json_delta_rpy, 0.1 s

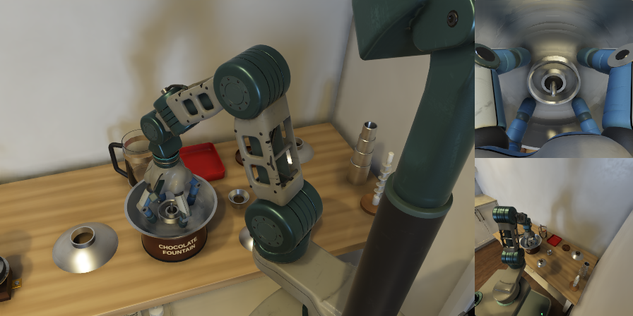R 516 136 106, 0 0 -100, 100 2 0, 84, tips 0 -52 157, 52 0 157, 0 51 157, -52 0 157. Camera -186 433 914, 62 -44 -65, -56 -83 2

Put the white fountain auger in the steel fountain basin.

{"arm": {"position": {"x": -0.2, "y": -0.4, "z": 11.4}, "grip": 0.51, "thumb": {"thumb_x": 0.0, "thumb_y": 2.8, "thumb_z": 0.0}, "index": {"index_x": -3.5, "index_y": 0.0, "index_z": 0.0}, "middle": {"middle_x": 0.0, "middle_y": -3.6, "middle_z": 0.0}, "ring": {"ring_x": 3.6, "ring_y": 0.0, "ring_z": 0.0}}}
